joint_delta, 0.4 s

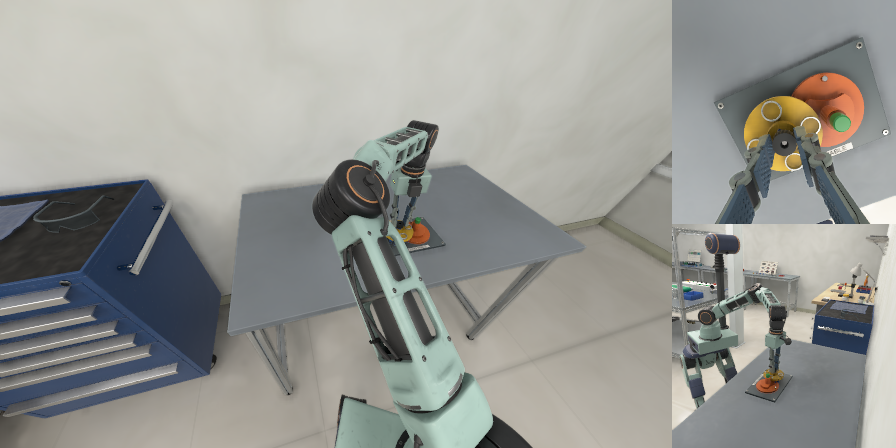R joints 134 -60 105 75 -123 -84 -44, 608 90 84, 0 -1 -100, 35 -94 1, 28. Torso joints 282. Base. Head 15 42. Camera 2 156 575, 72 19 -67, 25 -97 0

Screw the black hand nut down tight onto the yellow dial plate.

R487458437500556461985494 T499 B500500500
